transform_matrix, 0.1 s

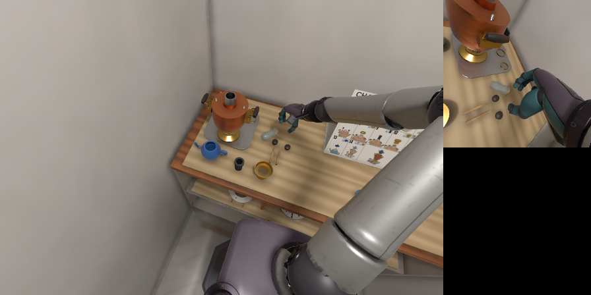R 584 106 175, -2 0 -100, 76 65 -1, 40, tips 15 19 124, 24 75 126, 7 75 125, -10 40 66, -21 39 60. Base. Camera 6 177 858, 48 18 -86, 35 -94 0
matrix: -0.655 0.756 -0.016 0.584 0.756 0.655 0.004 0.106 0.014 -0.010 -1.000 0.175; gripper: 0.040; thumb: 0.015 0.019 0.124; index: 0.024 0.075 0.126; middle: 0.007 0.075 0.125; ring: -0.010 0.040 0.066; little: -0.021 0.039 0.060
base: 0.000 0.000 0.000

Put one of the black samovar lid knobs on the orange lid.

matrix: -0.792 0.610 0.001 0.579 0.610 0.792 0.001 0.068 -0.001 0.001 -1.000 0.113; gripper: 0.041; thumb: 0.015 0.018 0.124; middle: 0.006 0.075 0.125; ring: -0.010 0.040 0.067; little: -0.022 0.039 0.059
